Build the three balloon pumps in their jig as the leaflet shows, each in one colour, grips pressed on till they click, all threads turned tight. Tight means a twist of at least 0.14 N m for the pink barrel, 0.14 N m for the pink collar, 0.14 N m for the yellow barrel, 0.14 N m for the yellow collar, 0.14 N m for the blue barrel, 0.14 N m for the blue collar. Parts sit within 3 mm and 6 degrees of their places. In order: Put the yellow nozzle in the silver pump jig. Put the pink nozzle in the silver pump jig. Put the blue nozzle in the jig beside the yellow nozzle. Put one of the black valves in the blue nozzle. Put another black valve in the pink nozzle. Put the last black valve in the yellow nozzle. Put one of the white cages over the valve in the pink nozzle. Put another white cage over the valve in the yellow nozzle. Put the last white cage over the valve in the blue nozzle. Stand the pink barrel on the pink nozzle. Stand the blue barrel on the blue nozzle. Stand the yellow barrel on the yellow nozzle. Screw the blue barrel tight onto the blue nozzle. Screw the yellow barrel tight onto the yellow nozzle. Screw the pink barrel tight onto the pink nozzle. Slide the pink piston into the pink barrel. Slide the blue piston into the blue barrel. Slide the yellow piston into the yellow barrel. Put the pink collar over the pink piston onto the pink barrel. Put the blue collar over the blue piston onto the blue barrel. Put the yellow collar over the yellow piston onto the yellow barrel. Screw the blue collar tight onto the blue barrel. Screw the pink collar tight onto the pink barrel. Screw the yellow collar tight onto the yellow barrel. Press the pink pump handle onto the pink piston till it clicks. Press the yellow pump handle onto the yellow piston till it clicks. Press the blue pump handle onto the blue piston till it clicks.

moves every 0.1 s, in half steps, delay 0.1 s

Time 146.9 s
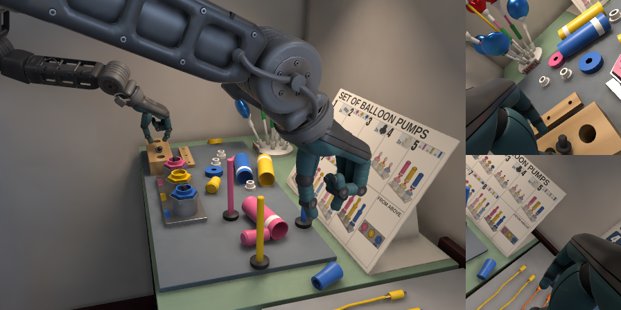C523 R528571368499600500586501551014t515526624i515568625m507543574r490540566e433485324 L440610542495599514406500467015t515474625i515433625m506457574r490460566e331545537

L502466496505496507500
L506470492512490517500
L512486490518486527500
L516496486522484533500
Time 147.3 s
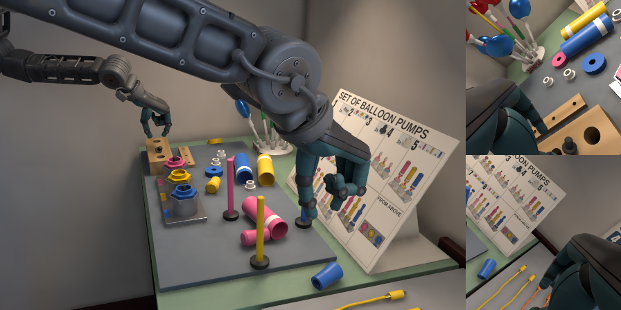C523 R528571368499600500586501551014t515526624i515568625m507543574r490540566e433485324 L440605541487597519407495463015t515474625i515433625m506457574r490460566e336548534

L515500487521482535500
L512502490518484531500
L509504491516488528500
L505514494509492518500
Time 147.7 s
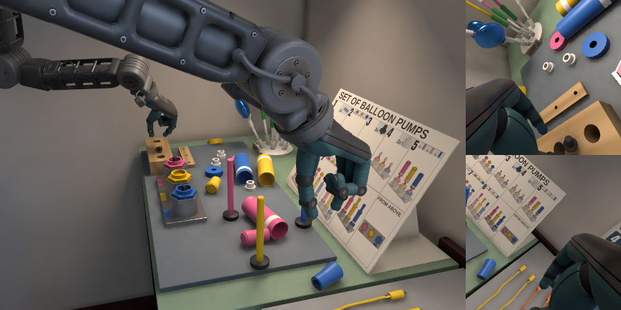C523 R528571368499600500586501551014t515526624i515568625m507543574r490540566e433485324 L442605540466590529414483452015t515474625i515433625m506457574r490460566e348552528

L504524495505496509500e526502506
L500520500503498504500e511500514
hold
hold
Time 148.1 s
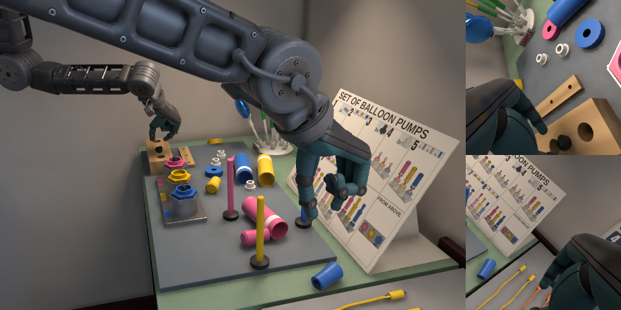C523 R528571368499600500586501551014t515526624i515568625m507543574r490540566e433485324 L442608539457584532418478447015t515474625i515433625m506457574r490460566e354554528

hold
L498482499503502499500
L496466498507506495500
L495472496517516488500
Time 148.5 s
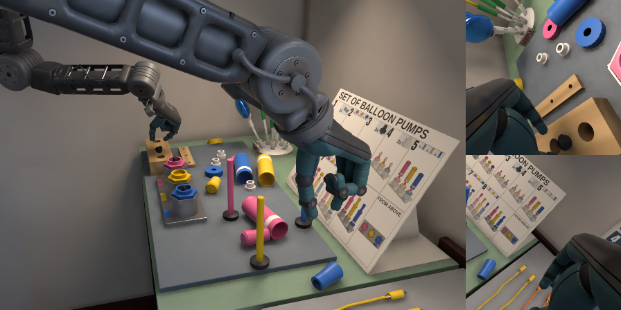C523 R528571368499600500586501551014t515526624i515568625m507543574r490540566e433485324 L442606539458584533417479448015t515474625i515433625m506457574r490460566e353553529

L492494494524524483500
L488506492529528481500
L488506492528528478500
L492506494526526479500
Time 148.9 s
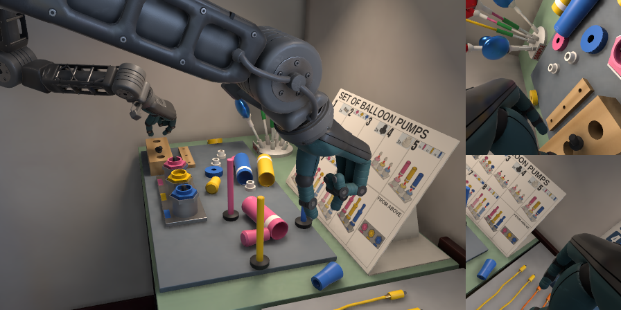C523 R528571368499600500586501551014t515526624i515568625m507543574r490540566e433485324 L441604538475581553408497460015t515474625i515433625m506457574r490460566e345551534

L493510497521522484500
L495520497514514489500
L497526496507508495500
L500520500
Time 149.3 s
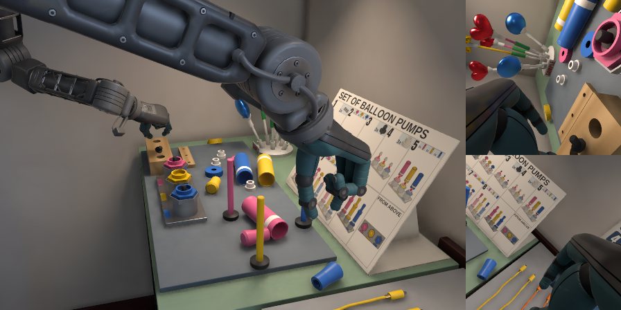C523 R528571368499600500586501551014t515526624i515568625m507543574r490540566e433485324 L441606538490576565404510473015t515474625i515433625m506457574r490460566e342549536

L502508501
hold
hold
L500482500497496501500
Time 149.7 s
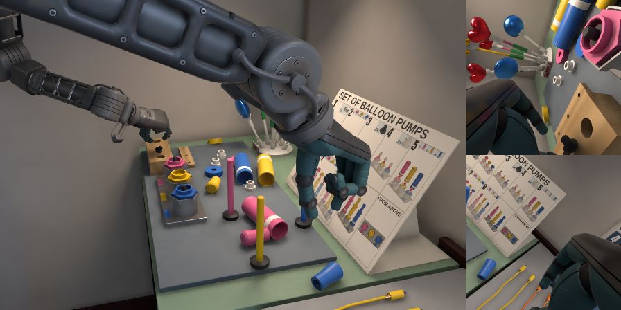C523 R528571368499600500586501551014t515526624i515568625m507543574r490540566e433485324 L441608538491575566404511474015t515474625i515433625m506457574r490460566e342549536

L502466501495492502500
L507470503488480507500
L509488504482468514500
L513498506478462514500e543518461
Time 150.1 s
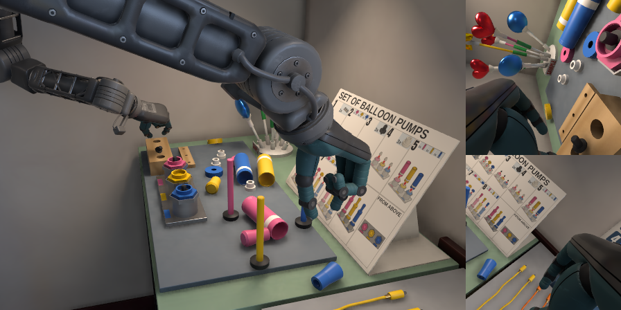C523 R528571368499600500586501551014t515526624i515568625m507543574r490540566e433485324 L441604538483578560407507465015t515474625i515433625m506457574r490460566e345551532

L510502507479464512500e543514466
L507504508480468510500e539510475
L505508504482474509500e537506489
L504516502488482505500e529502510
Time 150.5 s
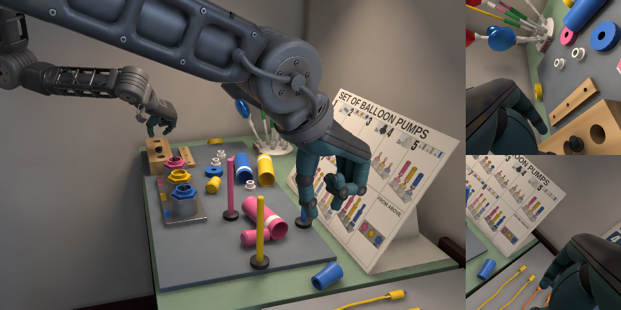C523 R528571368499600500586501551014t515526624i515568625m507543574r490540566e433485324 L442604539466583543417494445015t515474625i515433625m506457574r490460566e351553528

L503524504495490502500e519500511
L501520503497496501500
hold
hold
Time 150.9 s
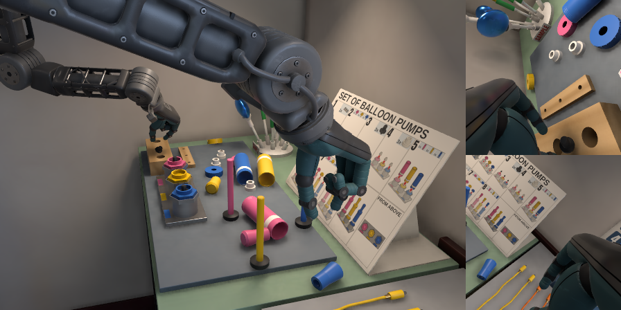C523 R528571368499600500586501551014t515526624i515568625m507543574r490540566e433485324 L442608539460585535422489438015t515474625i515433625m506457574r490460566e355553529

hold
hold
L498482499503502499500
L496466498505506498500
L495472496513518495500
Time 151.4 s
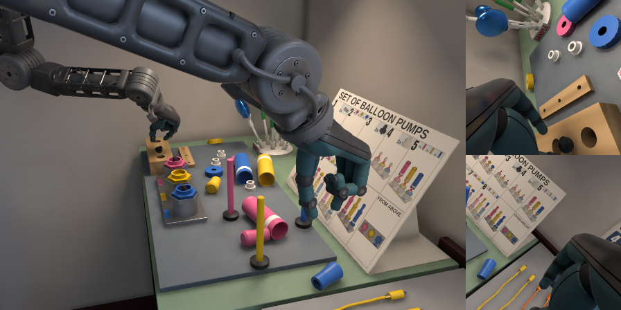C523 R528571368499600500586501551014t515526624i515568625m507543574r490540566e433485324 L442607539460585536422489438015t515474625i515433625m506457574r490460566e355553529

L494492495522528491500
L490504493528532489500
L490506493526530488500
L494508495520528490500
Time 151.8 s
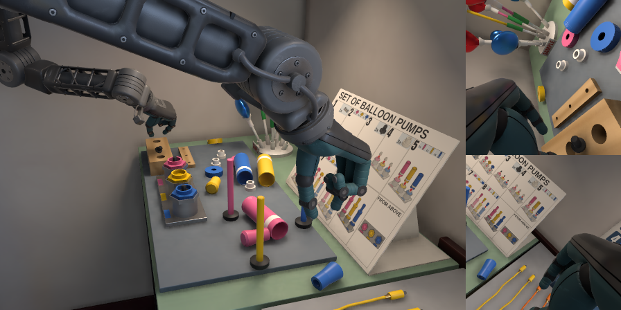C523 R528571368499600500586501551014t515526624i515568625m507543574r490540566e433485324 L441604539474579555411503454015t515474625i515433625m506457574r490460566e348551535

L494510495518524491500
L495518497512516495500
L498526499506508496500
L500520500
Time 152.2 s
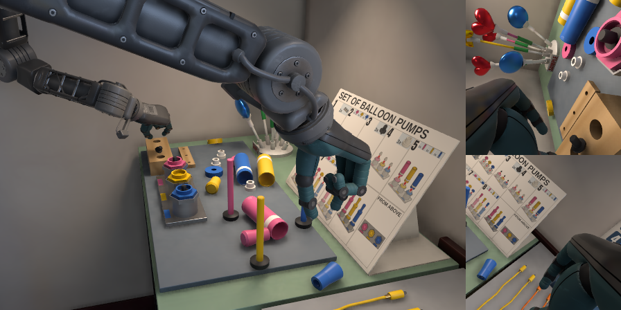C523 R528571368499600500586501551014t515526624i515568625m507543574r490540566e433485324 L441606538486574566406511467015t515474625i515433625m506457574r490460566e345550538

hold
L500500500
hold
hold
L502482501497498501500
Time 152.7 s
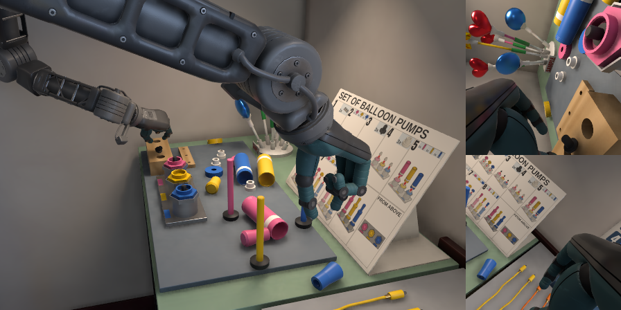C523 R528571368499600500586501551014t515526624i515568625m507543574r490540566e433485324 L441608538487574566406512469015t515474625i515433625m506457574r490460566e345550537

L502466501495492502500
L505470504488482507500e513506491
L508488506479474512500
L512498508474470512500
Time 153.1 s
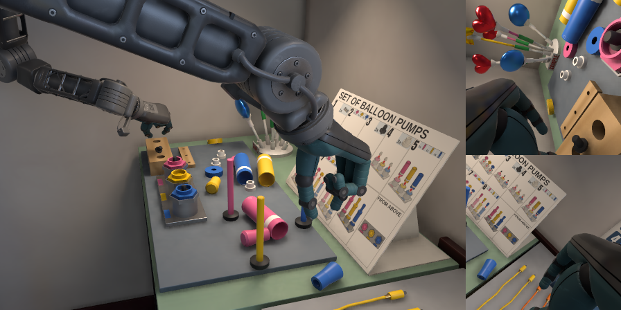C523 R528571368499600500586501551014t515526624i515568625m507543574r490540566e433485324 L441604538482576562408509463015t515474625i515433625m506457574r490460566e346550537

L510502507474470512500
L506504505478472509500
L506508505483478507500
L503518504488486505500
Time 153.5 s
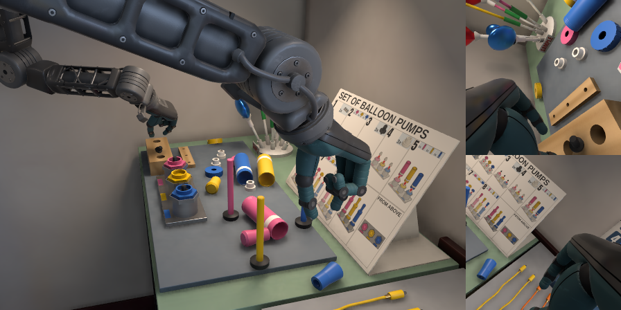C523 R528571368499600500586501551014t515526624i515568625m507543574r490540566e433485324 L442604539465583543417494444015t515474625i515433625m506457574r490460566e352553531

L501524503494492504500
L502518501
hold
hold
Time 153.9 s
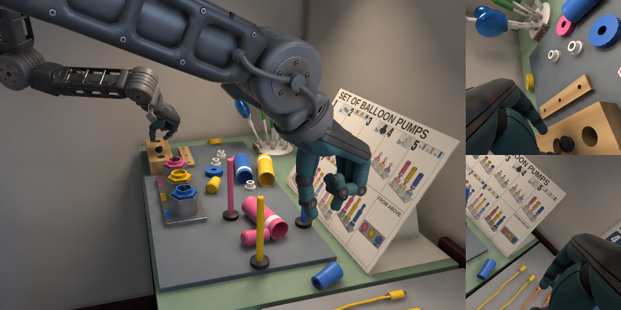C523 R528571368499600500586501551014t515526624i515568625m507543574r490540566e433485324 L442608539460584535422488439015t515474625i515433625m506457574r490460566e355553529

hold
L498482499503502499500
L496468498506506496500
L494474495514518494500
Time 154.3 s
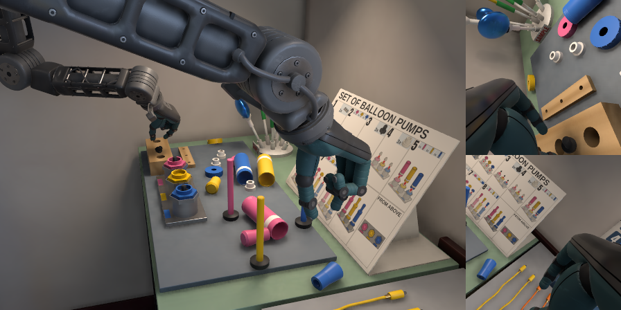C523 R528571368499600500586501551014t515526624i515568625m507543574r490540566e433485324 L442605539462584538421491440015t515474625i515433625m506457574r490460566e354553529

L493492492521528493500
L491504491525532490500
L490506493524530487500
L491508496521528488500
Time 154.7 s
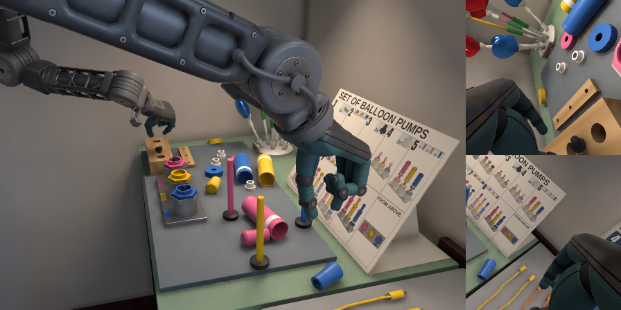C523 R528571368499600500586501551014t515526624i515568625m507543574r490540566e433485324 L442604539474580555411503455015t515474625i515433625m506457574r490460566e349552533

L491510496518524491500
L495518497512516495500
L499526497506508496500
L500520500
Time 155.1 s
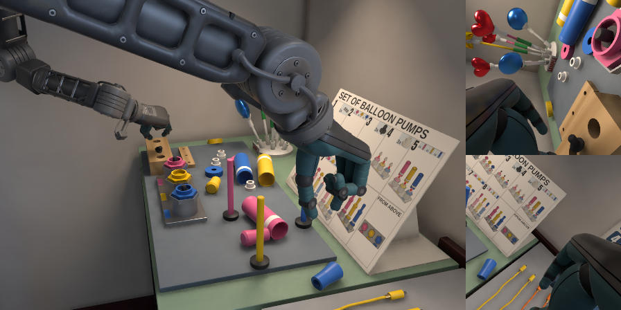C523 R528571368499600500586501551014t515526624i515568625m507543574r490540566e433485324 L440607538488574566406512469015t515474625i515433625m506457574r490460566e345550538

L500508500
hold
hold
hold
L502482501497498501500e503498508
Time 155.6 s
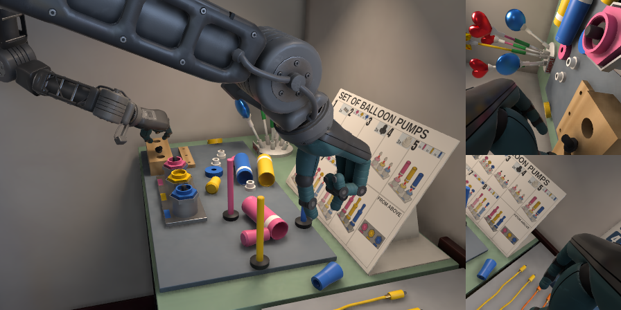C523 R528571368499600500586501551014t515526624i515568625m507543574r490540566e433485324 L441608538488574566406512470015t515474625i515433625m506457574r490460566e345550538

L502466501493496505500
L507470504483488512500
L509488504473482518500
L511498505469478523500
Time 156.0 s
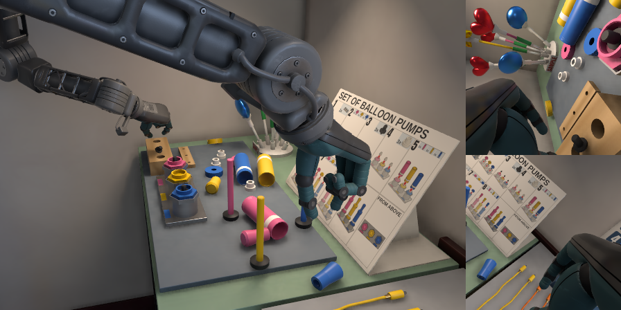C523 R528571368499600500586501551014t515526624i515568625m507543574r490540566e433485324 L441604538483577562406507466015t515474625i515433625m506457574r490460566e346550538

L510500507469480523500
L509504509472482520500
L508508506477484515500
L505518504486490511500
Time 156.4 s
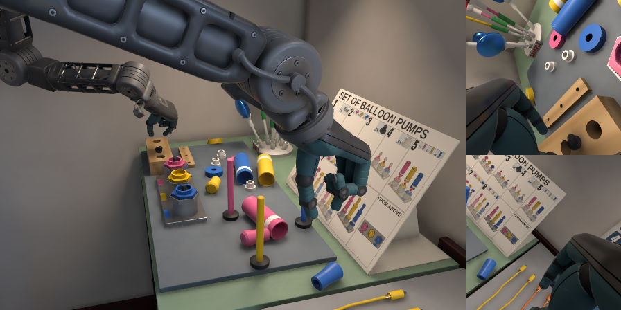C523 R528571368499600500586501551014t515526624i515568625m507543574r490540566e433485324 L442604539464584541413485453015t515474625i515433625m506457574r490460566e352552534

L502524501493494505500
L499518502
L500508500
hold
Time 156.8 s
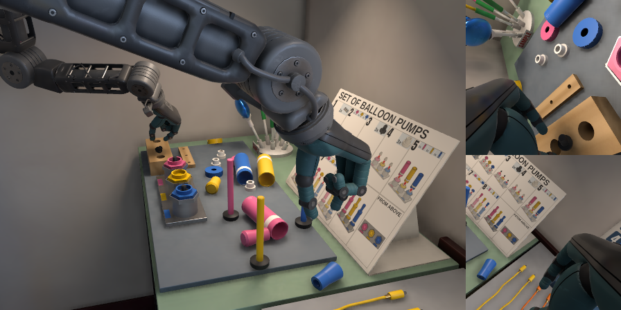C523 R528571368499600500586501551014t515526624i515568625m507543574r490540566e433485324 L442608539457584533417477450015t515474625i515433625m506457574r490460566e355553532

hold
hold
L498512499500498500500t500495499i500503499
L498524499498494499500t501491498i501507498m500500498r500500498
L498530499t500496500i500502500m501500500r500500501
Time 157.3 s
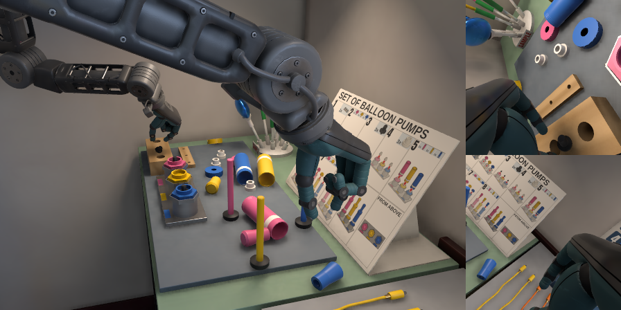C523 R528571368499600500586501551014t515526624i515568625m507543574r490540566e433485324 L442609539457584533417478450013t515473624i515433625m506457574r490460566e355553532

L500526500t500495499i500503499m500500499r500500499
L500522500t500493498i500506498m500500497r500500497
L500516500t499504501i499498501m500500501r500500501
Lr500500502
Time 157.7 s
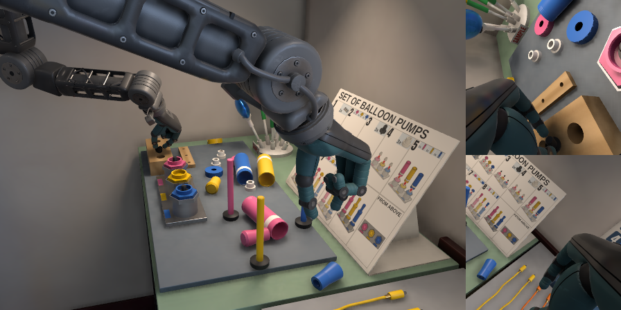C523 R528571368499600500586501551014t515526624i515568625m507543574r490540566e433485324 L442615539457585531418477448002t515465623i516439623m506457572r490460564e355553531

L500504500t500508502i499495502
Lt501503500
L500500500t500501500
hold
